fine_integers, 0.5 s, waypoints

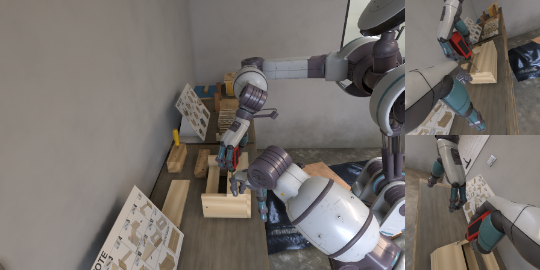R 565 145 1123, 7 0 -100, 66 75 5, 34, tips 6 29 151, 30 79 154, 7 88 156. L 509 307 1083, 0 0 -100, -53 85 0, 115, tips 21 10 153, 30 -125 155, 6 -126 155. Base. Camera 536 945 1704, 14 -86 -49, -99 -11 -9
56484,14515,112330,10865,28791,449,3443,625,2855,15109,3011,7892,15377,722,8784,15552,50933,30714,108339,8724,-30169,-68,11472,2100,976,15304,2984,-12509,15481,558,-12563,15478,0,0,0

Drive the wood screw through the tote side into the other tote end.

56478,14506,112097,10861,28782,444,2036,1642,6831,13840,2952,5677,14551,708,7107,15028,50873,30717,108396,8725,-30170,-68,11544,2108,1057,15318,2983,-12505,15482,563,-12579,15468,4,-4,-1
